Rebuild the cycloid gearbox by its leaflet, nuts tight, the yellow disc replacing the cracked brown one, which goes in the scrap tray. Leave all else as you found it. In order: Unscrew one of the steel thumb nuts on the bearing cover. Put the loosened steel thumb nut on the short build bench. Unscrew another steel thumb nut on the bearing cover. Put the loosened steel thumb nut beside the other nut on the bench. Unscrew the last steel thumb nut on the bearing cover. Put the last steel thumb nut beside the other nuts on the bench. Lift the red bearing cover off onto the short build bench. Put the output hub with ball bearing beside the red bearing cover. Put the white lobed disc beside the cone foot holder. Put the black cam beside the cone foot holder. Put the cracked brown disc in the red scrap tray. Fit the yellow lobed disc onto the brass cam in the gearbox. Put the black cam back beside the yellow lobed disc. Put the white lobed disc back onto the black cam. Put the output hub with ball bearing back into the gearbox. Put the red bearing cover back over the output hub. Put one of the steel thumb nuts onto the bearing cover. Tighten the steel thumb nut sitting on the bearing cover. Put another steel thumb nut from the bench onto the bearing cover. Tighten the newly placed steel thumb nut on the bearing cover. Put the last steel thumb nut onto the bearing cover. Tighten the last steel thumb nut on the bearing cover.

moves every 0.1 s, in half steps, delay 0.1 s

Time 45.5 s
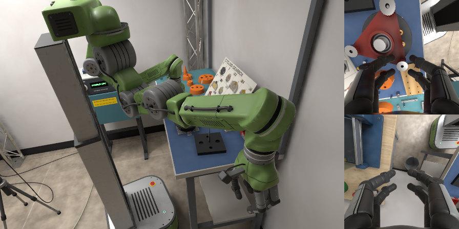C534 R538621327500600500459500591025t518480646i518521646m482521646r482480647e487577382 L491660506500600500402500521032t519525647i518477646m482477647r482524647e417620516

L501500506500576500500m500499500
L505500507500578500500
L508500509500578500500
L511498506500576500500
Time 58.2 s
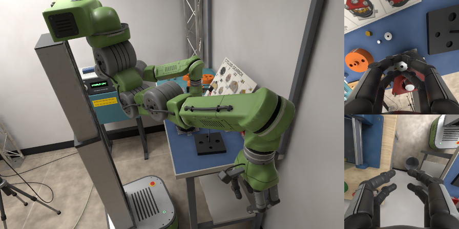C534 R538621327500600500459500591025t518480646i518521646m482521646r482480647e487578382 L516661496500600500492500400000t519506646i518494646m482494646r482506646e441605511

L499498502500382500500r500488495
L497498500500382500500
L499498502500382500500t500491496
L499498502500382500500i500512495r500490495
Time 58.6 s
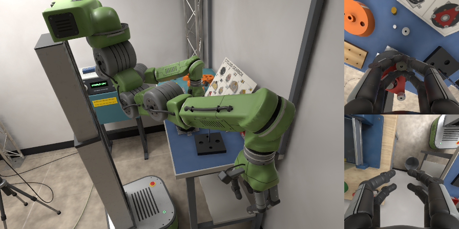C534 R538621327500600500459500591025t518480646i518521646m482521646r482480647e487578382 L516661496500600500578500437000t519506646i518495646m482496646r482504645e441610511

L499498502500382500500m500512494
L497498500502382501500
L497498500502382501500m500513494
L499498502500384500500
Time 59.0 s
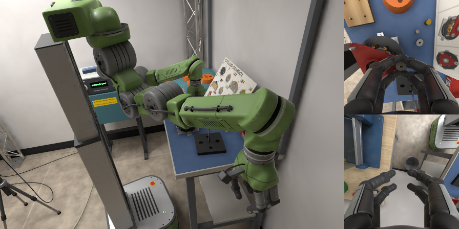C534 R538621327500600500459500591025t518480646i518521646m482521646r482480647e487578382 L516661496500600500598500519000t519504646i518496646m482496646r482503645e442614510

L499498502500384500500
L497498500500382500500
L497498500500382500500
L499498502500382500500
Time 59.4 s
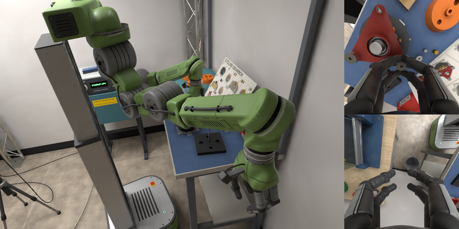C534 R538621327500600500459500591025t518480646i518521646m482521646r482480647e487578382 L516661496500600500549500587000t519504646i518496646m482496646r482504645e443618510

L499498502500382500500
L497498500500384500500r500489495
L499498502500382500500
L499498502500382500500
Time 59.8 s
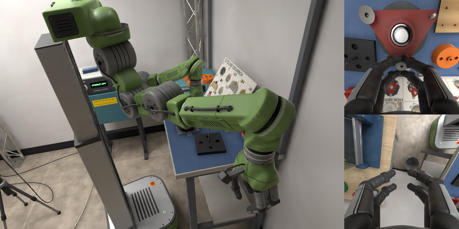C534 R538621327500600500459500591025t518480646i518521646m482521646r482480647e487578382 L516661496500600500476500597000t519504646i518496646m482496646r482504645e444621510

L496498502500382500500
L496498502500384500500e503502497
L497498500500384500500e501496498
L497498500500382500500
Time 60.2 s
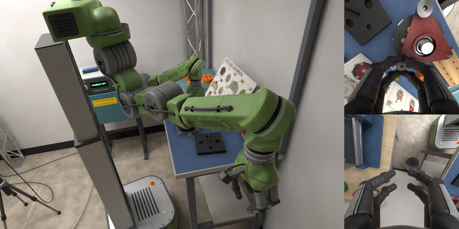C534 R538621327500600500459500591025t518480646i518521646m482521646r482480647e487578382 L516661496500600500410500545000t519504646i518496646m482496646r482504646e444623510

L497498500500382500500
L497498500500382500500
L497498500501390498500
L497498500501432498500
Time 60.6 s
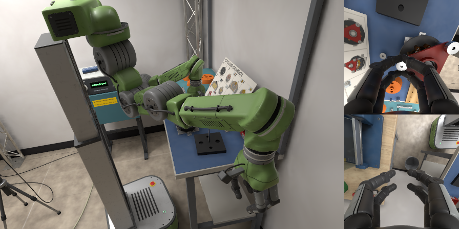C534 R538621327500600500459500591025t518480646i518521646m482521646r482480647e487578382 L516661496499600500408499460000t519505646i518496646m482496646r482504646e445624510

L497498500500474500500
hold
hold
L497498500498504499500t499494497i500508496m500510495r500492496
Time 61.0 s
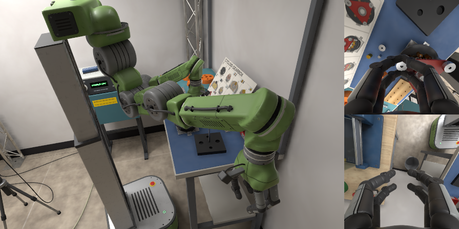C534 R538621327500600500459500591025t518480646i518521646m482521646r482480647e487578382 L516661496500600500425500434000t519504646i518496646m482496646r482504646e445625510

L497498500498514499500t499498498i500504497m500505497r500496497
L497498500500552500500t499505500i500495500m500496500r500505500
L497498500500594500500t500510501i500489501m500489501r500510501
L497498500500614500500t500511502i500488502m500487502r500511502
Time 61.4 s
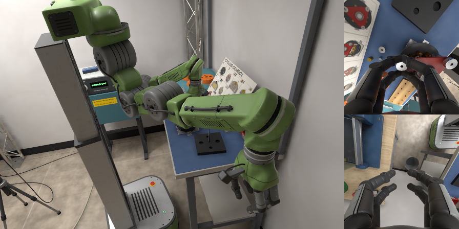C534 R538621327500600500459500591025t518480646i518521646m482521646r482480647e487578382 L516661496500600500410500456000t518506645i518494645m482496645r482506645e445625510

L497498500500618500500t500509502i500490502m500488502r500510502
L496498502500620500500t500503501i500496501m500495501r500504501
L497498503500618500500i500499500m500499500r500501500
L499500502500618500500i500501500m500501500
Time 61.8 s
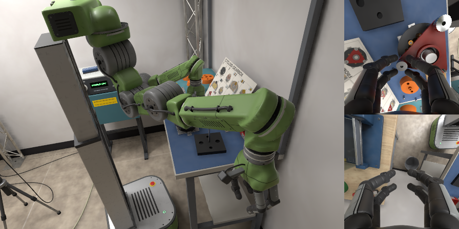C534 R538621327500600500459500591025t518480646i518521646m482521646r482480647e487578382 L516661496500600500409500541016t519516647i518484647m482484647r482516647e444622510

L497500500500620500500
L497498500498620499500
L496498502498618499500
L496498502500618500500
